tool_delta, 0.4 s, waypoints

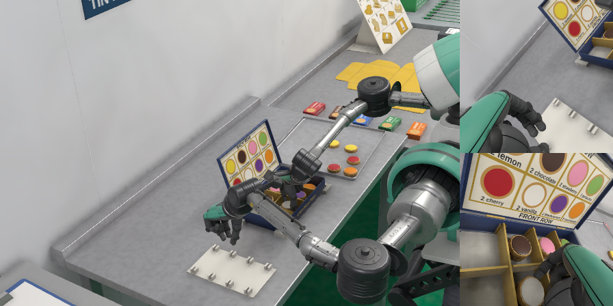R 98 1056 1499, 1 100 0, -31 0 95, 26, tips 14 19 124, 15 75 125, 6 45 66, -10 42 59, -22 41 54. L -69 959 1232, 0 100 1, 60 0 -80, 14, tips 15 -32 124, 23 -62 126, 7 -61 125, -10 -40 66, -21 -39 59. Base. Camera 1089, -4 50 86, 100 7 0

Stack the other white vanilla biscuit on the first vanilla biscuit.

R500500502500500500503t500497500i500501500m500500500r500500500l501499500 L500500500500500500499t500500500i500500500m500500500r500500500l500500500 B500500500
